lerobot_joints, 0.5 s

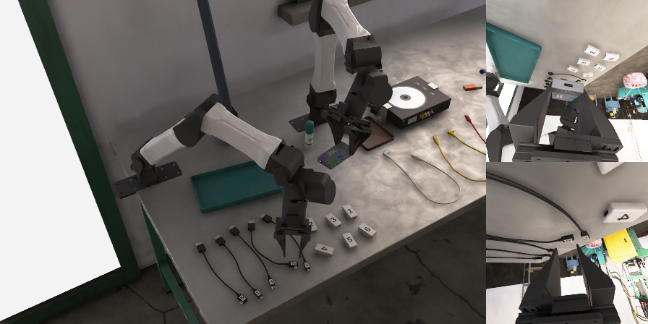R joints 34 48 60 56 124 62, 523 -64 35, 52 -33 -79, 54 84 0, 34. L joints 12 -1 98 63 61 -61, 370 183 162, 18 -54 -82, 97 22 7, 49. Camera 1173 -442 1056, -67 28 -68, 43 90 -6
{"right_j1.pos": 34.2, "right_j2.pos": 47.7, "right_j3.pos": 59.7, "right_j4.pos": 55.6, "right_j5.pos": 124.5, "right_j6.pos": 61.6, "right_grip.pos": 45, "left_j1.pos": 12.1, "left_j2.pos": -0.6, "left_j3.pos": 98.1, "left_j4.pos": 63.1, "left_j5.pos": 60.7, "left_j6.pos": -61.2, "left_grip.pos": 66}

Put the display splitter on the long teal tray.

{"right_j1.pos": 34.2, "right_j2.pos": 47.7, "right_j3.pos": 64.5, "right_j4.pos": 50.1, "right_j5.pos": 123.5, "right_j6.pos": 58.9, "right_grip.pos": 41, "left_j1.pos": 12.1, "left_j2.pos": -0.6, "left_j3.pos": 98.1, "left_j4.pos": 63.1, "left_j5.pos": 60.7, "left_j6.pos": -61.2, "left_grip.pos": 52}
